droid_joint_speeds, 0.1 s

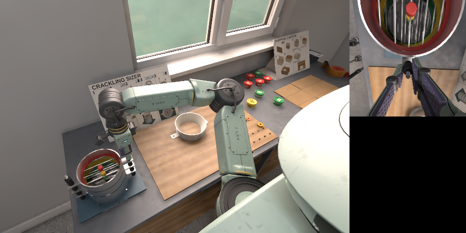R joints 36 111 -77 113 -66 94 -13, 613 177 168, 1 -1 -100, 100 5 1, 16. Torso joints 602. Base. Camera 180 211 736, 64 -35 -69, -48 -88 0

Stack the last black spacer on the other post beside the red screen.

[0.01, 0.01, 0.01, 0.00, 0.01, 0.00, 0.00, 0.78, 0.000, 0.000, 0.000, 0.00]
